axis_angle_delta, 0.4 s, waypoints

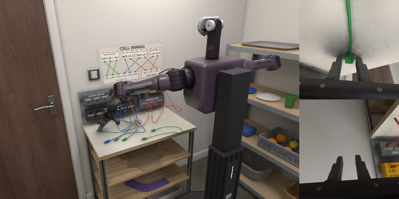R 486 -364 210, 75 15 -64, -19 98 0, 26. L 624 501 18, 41 37 -83, -67 75 0, 29. Base. Camera -778 851 792, 81 -45 -36, -49 -87 -2

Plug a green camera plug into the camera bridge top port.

right position: 0.0 -0.1 0.0
left position: 0.1 0.0 -0.2; rotation: 0.40 -0.58 0.71 0.1; gripper: 0.0
base: 0.0 0.0 0.0
